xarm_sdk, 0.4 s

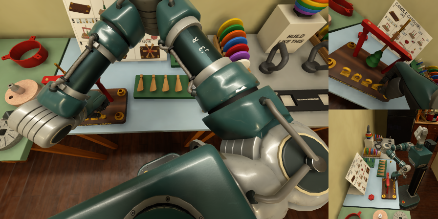R 374 118 899, 1 -1 -100, 90 -43 2, 0, tips 15 35 125, 17 52 126, 6 44 71, -10 41 63, -22 39 57. Base. Camera 108 -25 1326, 38 -17 -91, -40 -92 0
arm.set_servo_cartesian([373.9, 118.3, 898.9, 179.0, 0.1, 64.7])
arm.set_gripper_position(0)
arm.move_thumb(14.9, 35.1, 125.0)
arm.move_index(16.5, 51.9, 125.6)
arm.move_middle(6.4, 43.9, 70.9)
arm.move_ring(-9.6, 41.0, 63.0)
arm.move_little(-21.6, 39.1, 57.5)
base.move(0.0, 0.0, 0.0)

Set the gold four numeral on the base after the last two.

arm.set_servo_cartesian([374.2, 118.3, 893.0, 179.1, 0.1, 64.7])
arm.move_thumb(14.9, 39.7, 124.5)
arm.move_index(16.7, 52.0, 124.5)
arm.move_middle(6.4, 43.9, 71.4)
arm.move_ring(-9.6, 40.6, 63.3)
arm.move_little(-21.4, 39.1, 57.9)
